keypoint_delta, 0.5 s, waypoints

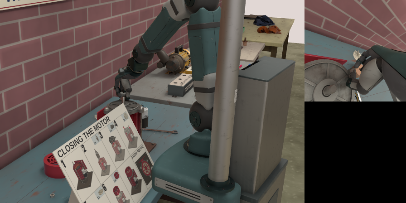R -104 532 1486, -3 100 -2, -55 0 84, 6, tips 19 32 106, 19 62 108, 6 44 69. Base. Camera 720, 1 34 94, 100 -2 0

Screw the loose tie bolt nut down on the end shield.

R500500500497499506504499495t491506499i507492498m500500499 B500500500
